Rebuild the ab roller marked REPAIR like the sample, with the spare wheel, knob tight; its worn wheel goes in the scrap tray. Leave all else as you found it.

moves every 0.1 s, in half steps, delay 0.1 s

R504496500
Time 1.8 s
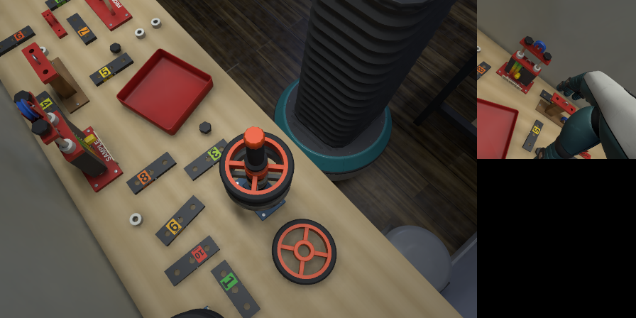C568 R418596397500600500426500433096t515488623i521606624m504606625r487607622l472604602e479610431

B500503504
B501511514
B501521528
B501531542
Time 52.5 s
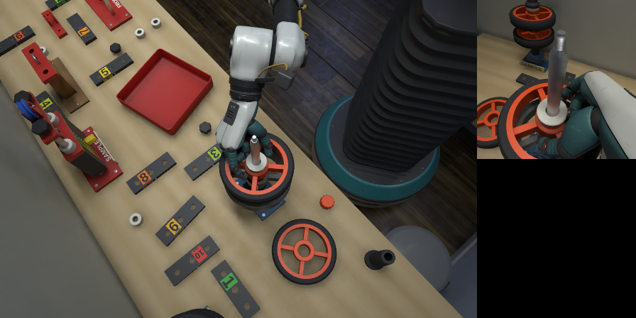C568 R491655306535585462427500432034t515513625i516580625m507544574r490540566l479539560e518636416

Ri499495500
Rt500503500i499500500
Rt500499500i500499500
Rt501510498i501489498m500500499r500500499l500500499
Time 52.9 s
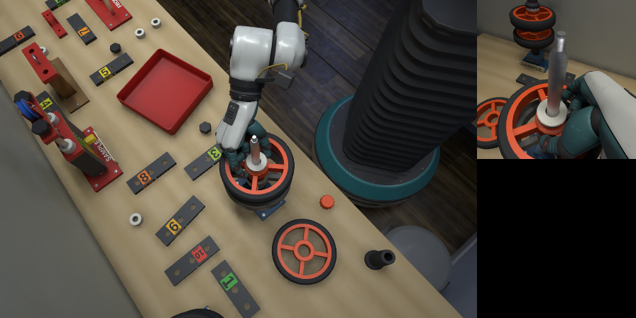C568 R491655306535585462427500432030t515516625i515578626m507544574r490540566l479539560e518636416

Rt502521496i503477496m500500497r500500497l500500497
Rt503529493i504470492
Rt502527493m500500497r500500497
Rt502529492i503471491m500500497r500500497l501501497
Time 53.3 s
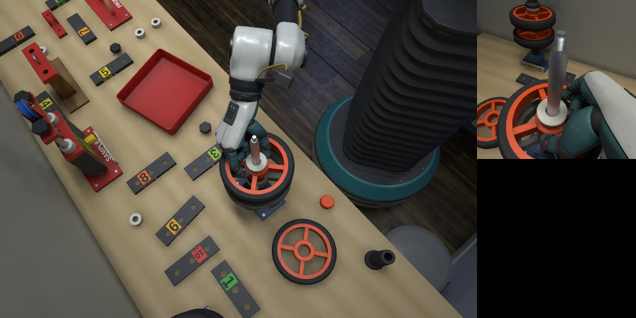C568 R491655306535585462427500432026t515518624i516575625m507544571r490540563l479539557e518636416

R502488499m500500497
R502476499501502502500i503471492m500500497r500500497
R502456499m500500497r500500497l500500498
R504440500
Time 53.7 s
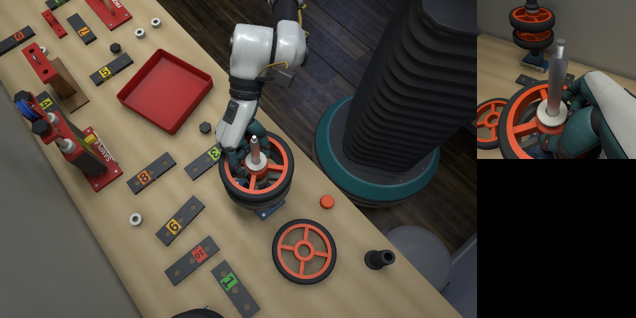C568 R491652306535586462426500432026t515518624i514575625m507544567r490540560l479540554e518635415

R503422501m500500497r500501497l500500498
R503406501
R501400502
R503396501m500501498r500501499l500501499
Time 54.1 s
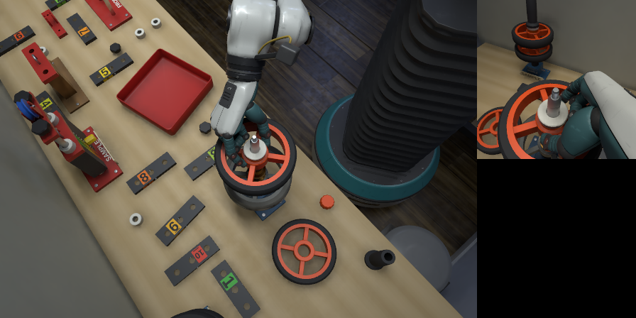C568 R491636306534586462426500433026t515518624i514575625m507544564r490541557l479540552e513629414

R503398501
R504400500
R503416501r499501499l500501499
R503438501
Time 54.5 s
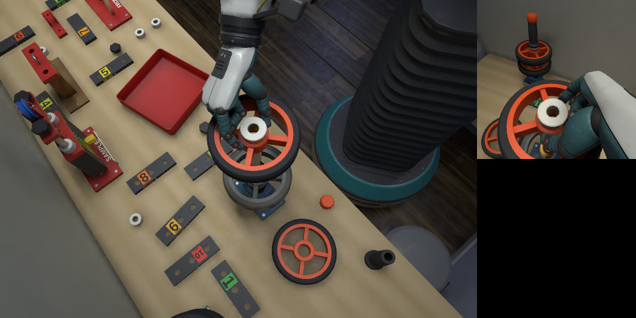C568 R491616306534586462426500433026t515518624i514575625m507545563r490541557l478541551e510622408

R503464501
R503480501
hold
hold
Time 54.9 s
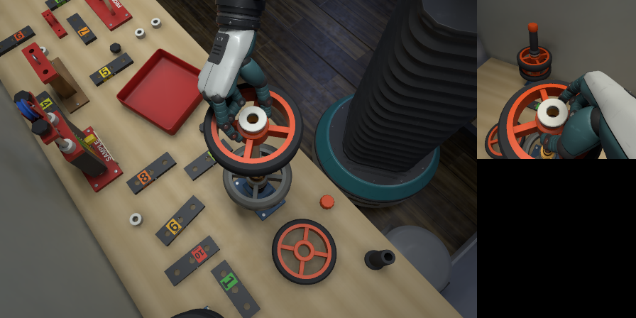C568 R491610306534586462426500433026t515518624i514575625m507545563r490542556l478542551e510620403

hold
R485492497500506500500
R462488493500514500500
R434482488500524500500t501528492r500501500
R417480486500532500500
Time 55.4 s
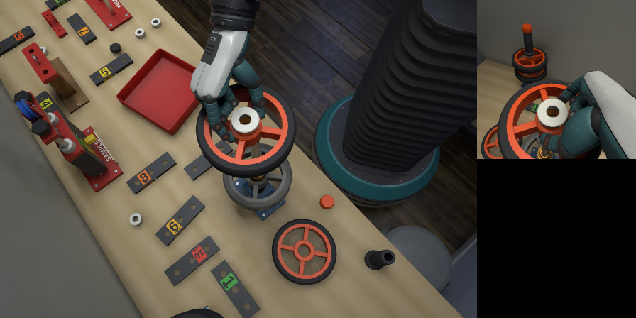C568 R487609305533586461423500436026t515518624i514575625m507545563r490542556l478542551e510621399

R413488491500538500500
R419502501501538502500
R434528520499538503500
R448554538498538501500
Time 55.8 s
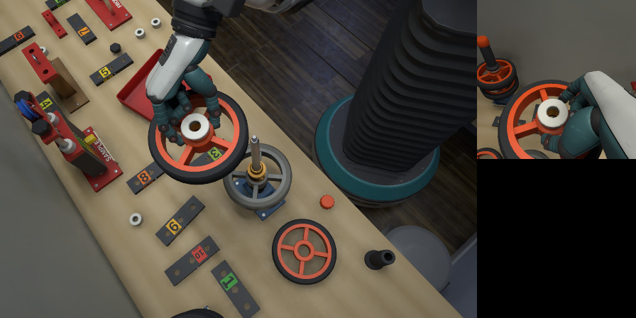C568 R466609303521586453408501460026t514518624i514575625m507545563r490543556l478542551e513621389

R463574552498536501500
R474584557501532502500
R487588560501528502500
R496588559500526500500
